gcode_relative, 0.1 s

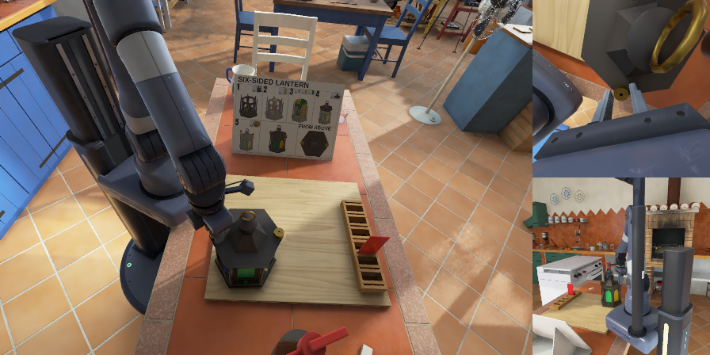R 316 -115 190, 2 3 -100, 92 -40 1, 31. Base. Camera 521 -353 748, -24 61 -75, 89 45 8

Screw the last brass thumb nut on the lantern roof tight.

G91 G1 X0.2 Y0.5 Z0.0 A-0.2 B-0.2 C11.7 S31.5
